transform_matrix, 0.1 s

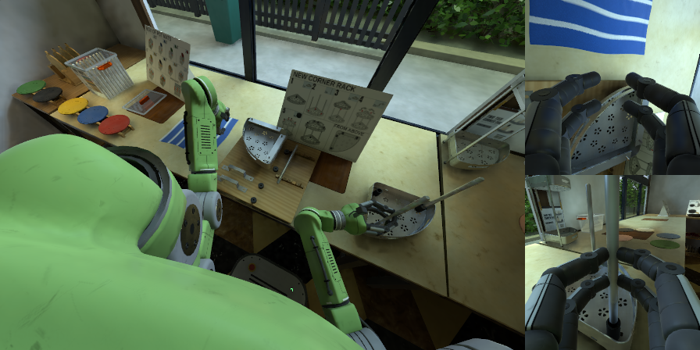R 429 -240 141, 50 -87 1, -87 -50 2, 6, tips 19 -10 146, 18 12 146, -18 11 147, -18 -10 146. L 521 438 177, 47 25 -85, 86 7 50, 27, tips 18 21 147, 18 -21 147, -18 -21 147, -18 21 147. Base. Camera 94 32 673, 47 24 -85, 45 -89 0
right matrix: 0.008 -0.866 0.500 0.429 0.017 -0.500 -0.866 -0.240 1.000 0.015 0.011 0.141; gripper: 0.006; thumb: 0.019 -0.010 0.146; index: 0.018 0.012 0.146; middle: -0.018 0.011 0.147; ring: -0.018 -0.010 0.146
left matrix: -0.186 0.863 0.469 0.521 0.966 0.073 0.249 0.438 0.181 0.500 -0.847 0.177; gripper: 0.027; thumb: 0.018 0.021 0.147; index: 0.018 -0.021 0.147; middle: -0.018 -0.021 0.147; ring: -0.018 0.021 0.147
base: 0.000 0.000 0.000

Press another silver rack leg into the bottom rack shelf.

right matrix: 0.008 -0.866 0.501 0.429 0.017 -0.500 -0.866 -0.239 1.000 0.015 0.011 0.141; gripper: 0.000; thumb: 0.019 0.019 0.128; index: 0.018 -0.028 0.119; middle: -0.018 -0.030 0.116; ring: -0.018 0.028 0.120
left matrix: -0.186 0.864 0.468 0.521 0.966 0.073 0.249 0.438 0.180 0.499 -0.848 0.177
